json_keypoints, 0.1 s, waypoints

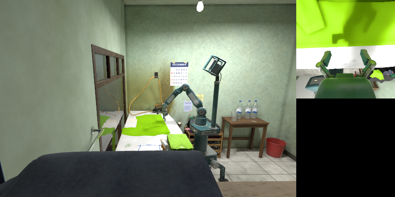R 448 -176 53, 0 0 -100, -9 -100 0, 70. Base. Camera 1004 1718 789, -17 -96 -22, -98 18 -1
{"arm": {"points": [448.1, -176.4, 172.9, 451.5, -131.1, 53.1, 443.8, -220.6, 52.7]}, "base": [0.0, 0.0, 0.000]}

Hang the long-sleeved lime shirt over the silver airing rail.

{"arm": {"points": [444.3, -175.7, 134.9, 447.6, -130.4, 15.1, 439.8, -219.9, 14.6]}}
